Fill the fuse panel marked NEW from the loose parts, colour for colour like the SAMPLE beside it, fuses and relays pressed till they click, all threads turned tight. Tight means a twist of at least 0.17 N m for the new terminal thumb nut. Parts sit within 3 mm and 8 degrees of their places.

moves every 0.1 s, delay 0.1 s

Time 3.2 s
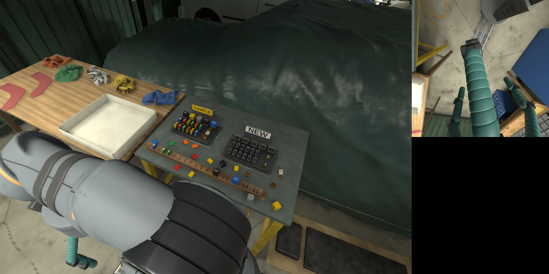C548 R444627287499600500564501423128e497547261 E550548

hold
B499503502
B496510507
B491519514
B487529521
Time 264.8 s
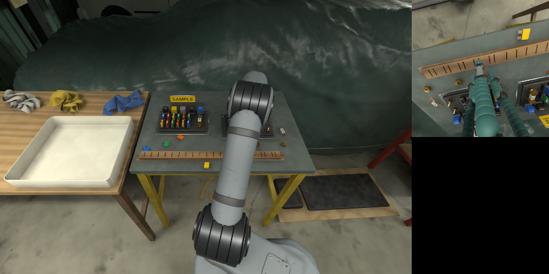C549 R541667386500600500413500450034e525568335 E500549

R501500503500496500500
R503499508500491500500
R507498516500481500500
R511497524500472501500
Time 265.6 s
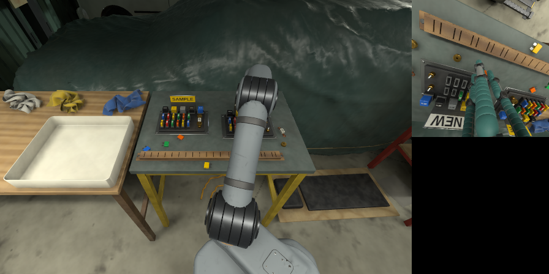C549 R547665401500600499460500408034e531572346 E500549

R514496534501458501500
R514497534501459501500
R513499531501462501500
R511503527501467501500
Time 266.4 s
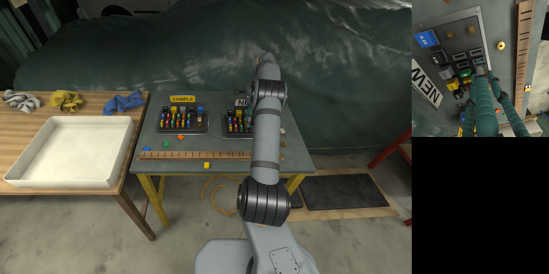C549 R556665422500600500549500413034e546585364 E500549

hold
hold
R501500500
hold
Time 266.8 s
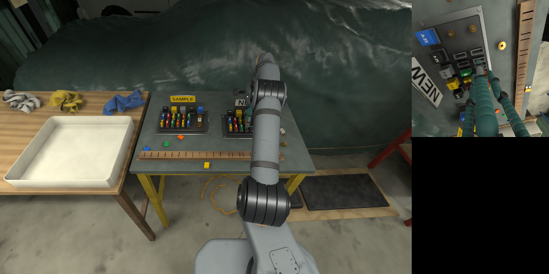C549 R556665422500600500549500413034e545585365 E500549

hold
hold
R501501500500500501500
R502502499500500502500
R504503499500500502500
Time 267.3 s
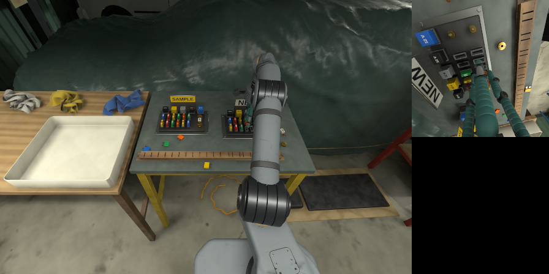C549 R557665422499600500549500413034e546585365 E500549

R503504499501500502500
R501505500
R500505500500500500500
R500505500
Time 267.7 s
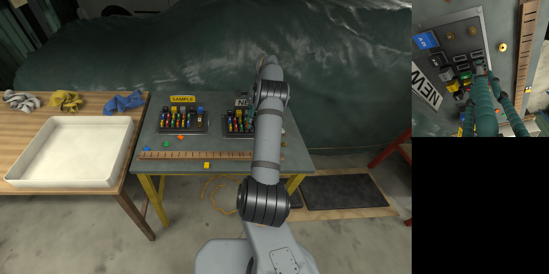C549 R557667422497600501549502413034e547585364 E500549

R501504500
R501502500
R500501500
R499501500
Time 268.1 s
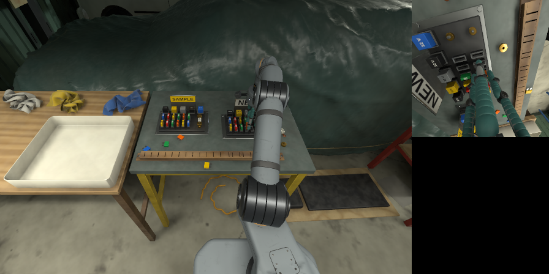C549 R558668422497600501549502413034e547586365 E500549

R499502500
R501502500
R501503500
R501505500
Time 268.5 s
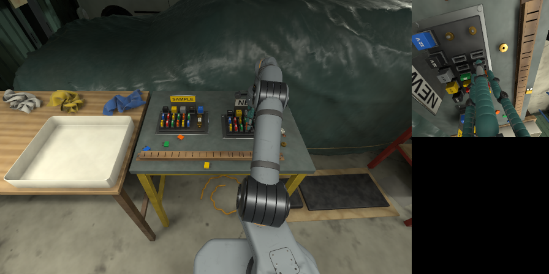C549 R557669422497600501549502413034e547586365 E500549

R500507500
R500508500
R500509500
R500510500
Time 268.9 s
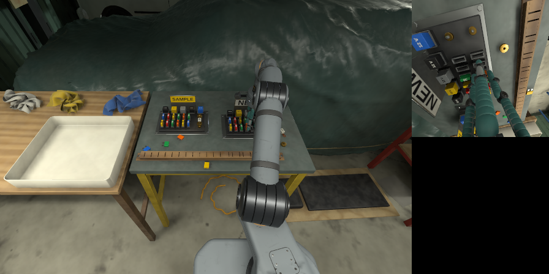C549 R557670422497600501549502413034e547587365 E500549

R500512500
R500514500
R500512500
R500515500
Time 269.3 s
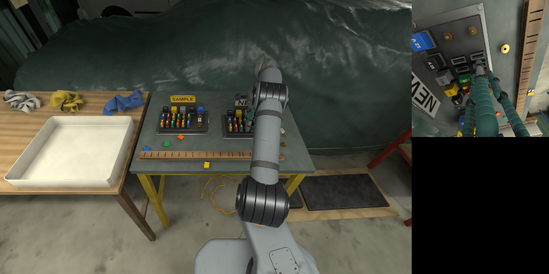C549 R557671423497600501549503413034e547587366 E500549

R500517500
R500502502500500500500
R500502501499500499500
hold
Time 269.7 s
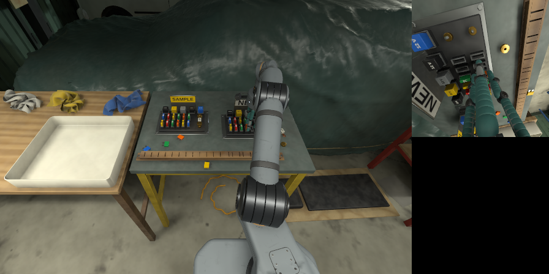C549 R557671422496600501549503413034e548587365 E500549

hold
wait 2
R500501501
hold
hold
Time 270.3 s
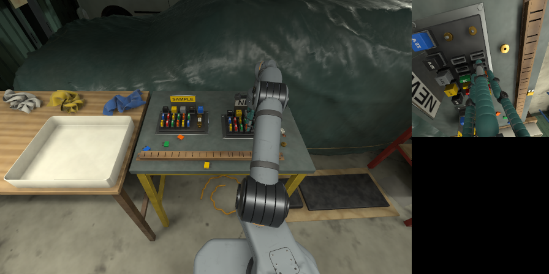C549 R557671422497600501549502413034e547587365 E500549

hold
R500500500
hold
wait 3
R500500500500500500510
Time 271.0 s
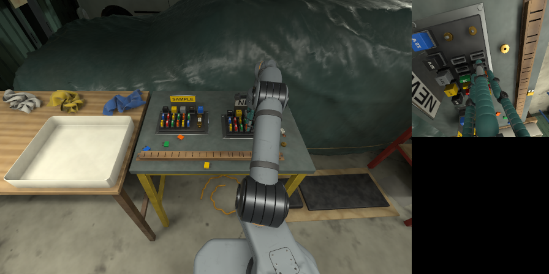C549 R557671422497600501549502413034e547587365 E500549

R500500500500500500507
hold
hold
R500497500
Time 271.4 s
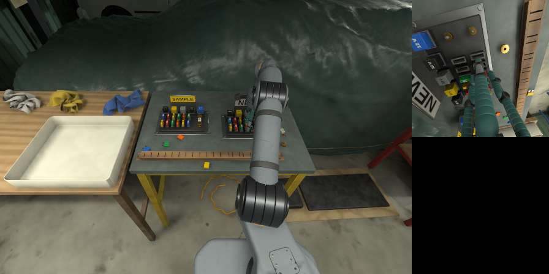C549 R557671422497600501549502413041e547587365 E500549

R500490500499500500500
R497485499500499499500
R491486499501497499500
R477490497502494498500
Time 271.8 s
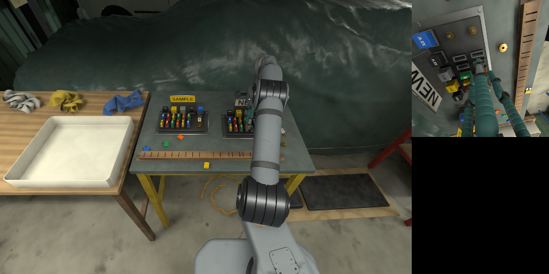C549 R556667422498600501550502414041e546585364 E500549

R463495495504490496500
R450499493505486494500
R444500492506483493500
R442500493506483492500
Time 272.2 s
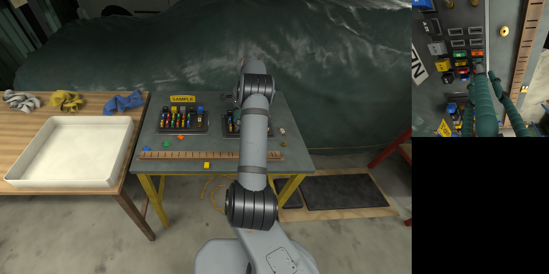C549 R540665420503600508564504424041e534577359 E500549

R443500493505483491500
R442500492504483491500
R441500492504483491500
R441501492504483491500
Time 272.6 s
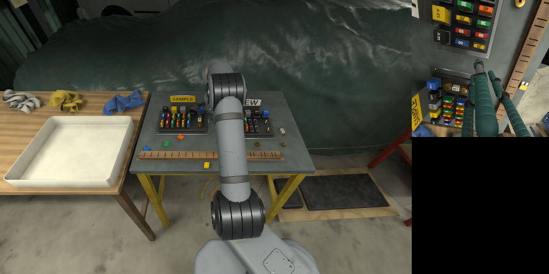C549 R514665417513598517582500443041e513571351 E500549

R443501493504483490500
R442501493503483490500
R442501493503484489500
R445505494503485489500
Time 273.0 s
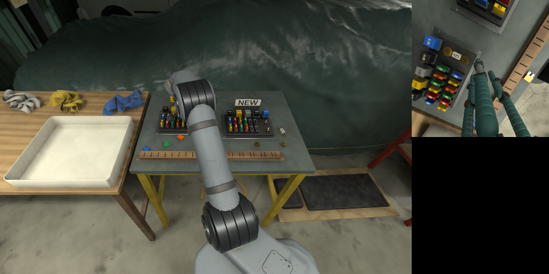C549 R489665414521594526593489465041e494572344 E500549

R450514496503486490500
R462520498502489492500
R476520500501492495500
R489514501
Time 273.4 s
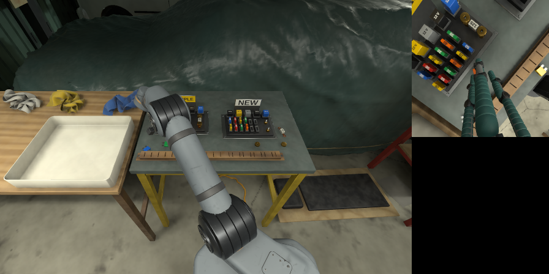C549 R470672412529590534595476481041e478581341 E500549

R496506501500498500500
hold
hold
hold
hold
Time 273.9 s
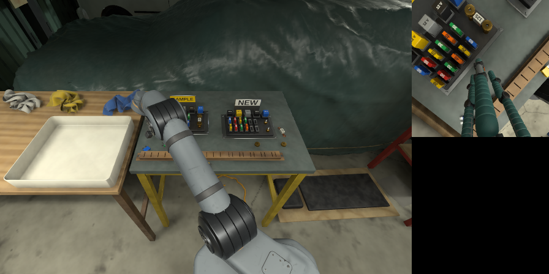C549 R468674413529589535596475484041e475585341 E500549

R501502501500499502500
R501505503499498503500
R502509505498498503500
R502512506498498503500
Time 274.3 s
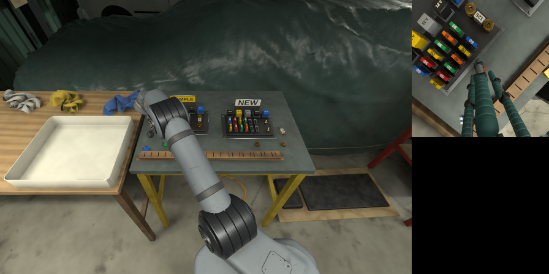C549 R469675414526590534597478486041e477584342 E500549

R502510505
R502507503
R501504501500499501500
R500504501
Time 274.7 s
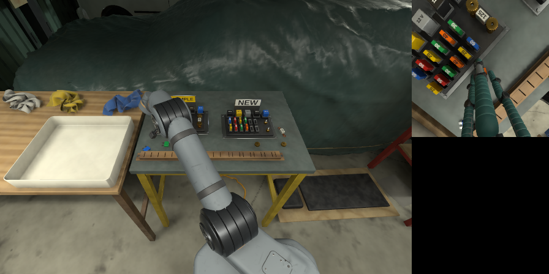C549 R469679415523591533597480488041e478587344 E500549

R500502501500500500500
hold
hold
R500500499500500500492
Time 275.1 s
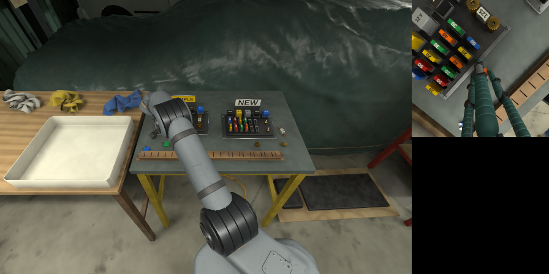C549 R469680416523591533597480488041e479587344 E500549

hold
R500500500
hold
hold
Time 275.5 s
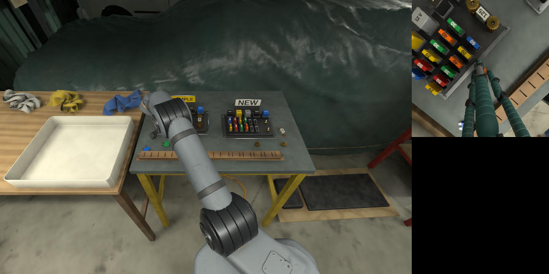C549 R469680415523591533597480488035e478587344 E500549

hold
R500491500
R500481498
R501473490e500481487
R502472479
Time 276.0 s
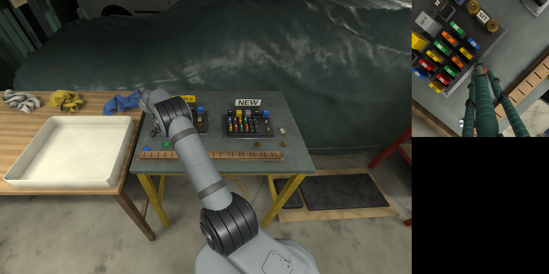C549 R469676415523591533597480488035e479585343 E500549

R502480465
R503492454501500499500
R504503451
R504508454500501498500
